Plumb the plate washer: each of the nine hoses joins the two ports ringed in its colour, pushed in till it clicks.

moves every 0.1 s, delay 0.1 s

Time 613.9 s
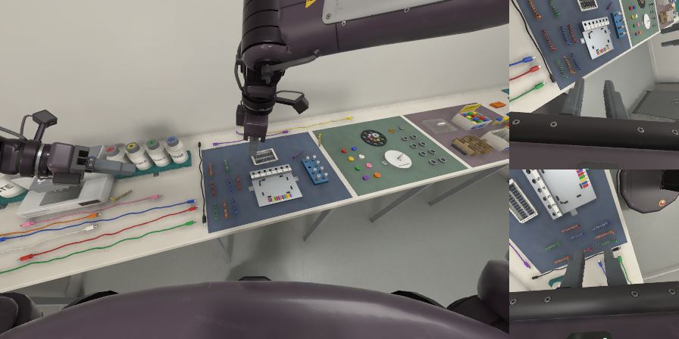C551 R498582334491600502489501401026e566494288 L425582316570563532571434474026e374533214 E500552

R508507500499519500500 L513507507502505499500
R508507500498518500500 L513507506502506500500
R508507500498518500500 L512506506502506500500
R508507501499519500500 L513506506502506500500
R508508500499519500500 L513507505502506501500
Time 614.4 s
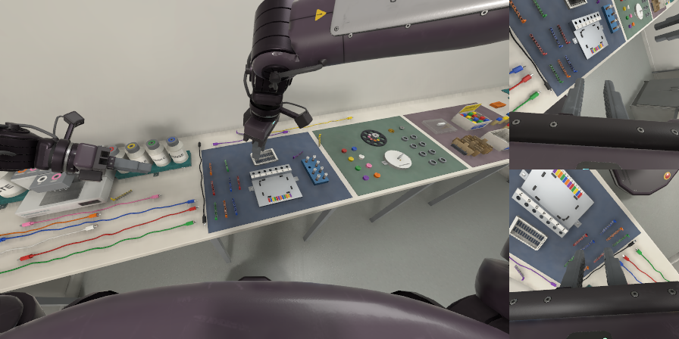C551 R502586334491600502455498411026e570498290 L431586320575561526566434464026e371537223 E500552

R508508500499519500500 L513507505502506502500
R508506499499517500500e503505503 L513507504501506502500
R505504499500511500500e501502501 L508504503501504501500
hold
R501499498
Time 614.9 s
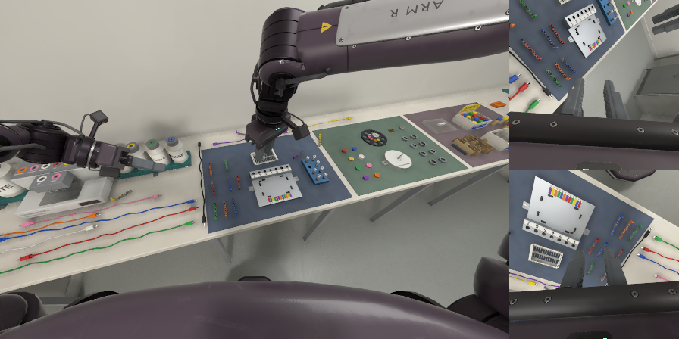C551 R505590335492600503429497429026e573501292 L436590324576562519563436456026e369542232 E500552

hold
hold
L502499499
L503499499
R503499499 L503498498
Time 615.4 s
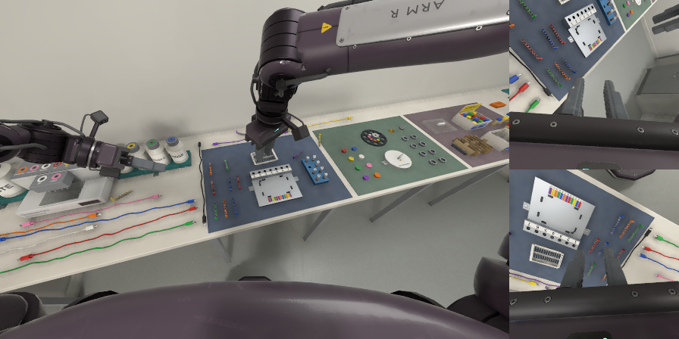C551 R505590335492600503429497430026e573501292 L436590324576562520563436456026e369542233 E500552

hold
hold
hold
hold
R504503499499508500500 L507503501500503502500
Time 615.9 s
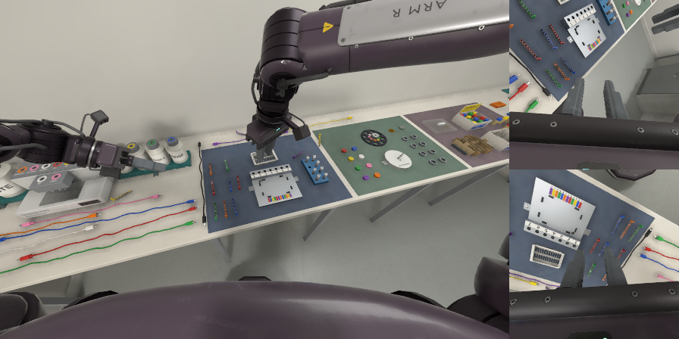C551 R506590335492600503429497429026e573501292 L437590323576562520563436456026e369542232 E500552

R507506500499516500500 L512506503501507503500
R509508501499519500500 L514508505502508504500
R509508500499519500500 L514508505502508504500
R509508499499519500500 L514507503502508504500
R509507499499519500500 L512507502502508505500
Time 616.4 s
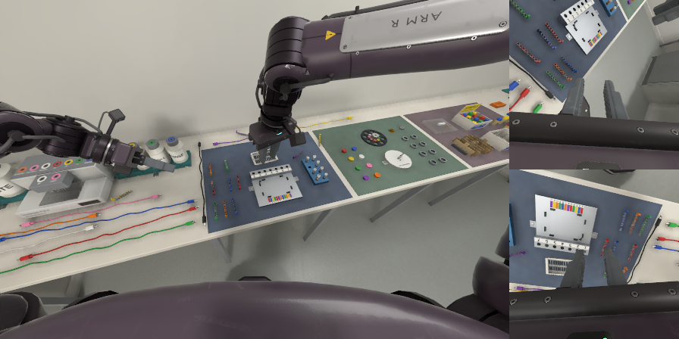C551 R508593335493600503413496450026e576504293 L442593326575565512561440448026e369549242 E500552

R509507499499519500500 L512507502502508506500
R508507499499519499500 L513507503502508506500
R509508499499519499500 L513508503501508506500
R509508500500519499500e501505503 L512508503502508507500
R509508500499518499500e501504503 L512508502502508507500e509502526
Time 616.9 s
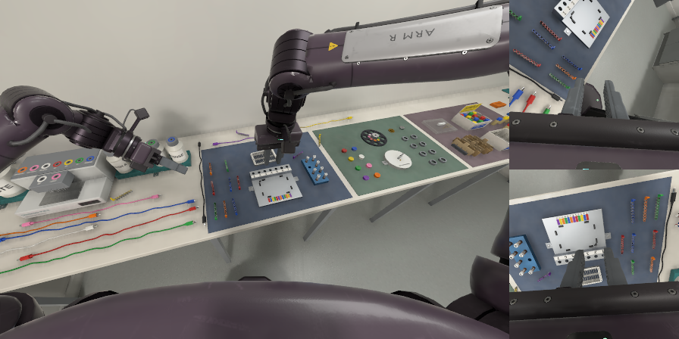C551 R513598336496600503401496485026e578508296 L448598328569572503557448437026e372557257 E500552

R509507499499518499500e501506503 L511508501502509507500e510497525
R509507499500519499500e502507504 L511507501503509508500e510496525
R509508499500519499500e502507504 L511508502503509508500e511496524
R509508499500519499500 L510508502502509508500e512495524
R509508499500519499500 L510508501502509508500e512493523
